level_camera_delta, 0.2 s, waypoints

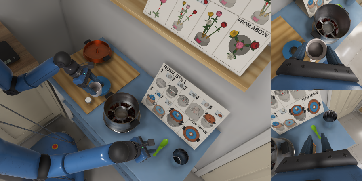R 124 865 260, 62 72 30, 43 0 -90, 30. L -161 840 567, 57 82 -8, -15 1 -99, 67. Base. Camera 1050, 5 83 55, 100 -6 0

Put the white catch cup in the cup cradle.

R500500500501499499500 L585477450499516499490 B500500500
